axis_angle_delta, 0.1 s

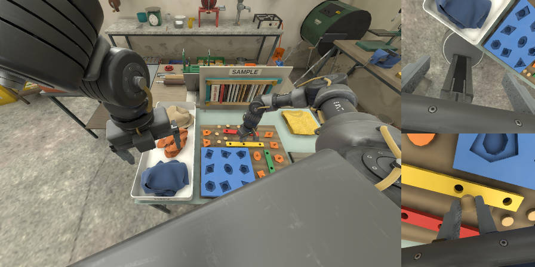R 452 -455 73, 0 0 -100, -9 100 0, 23. L 317 19 480, 0 0 -100, 0 -100 0, 110. Camera 118 -28 789, 54 -22 -81, -38 -93 0

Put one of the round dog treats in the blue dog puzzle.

right position: -6.5 3.4 0.1; rotation: 0.00 0.00 1.00 5.5; gripper: 2.1
left position: 0.0 0.0 0.0
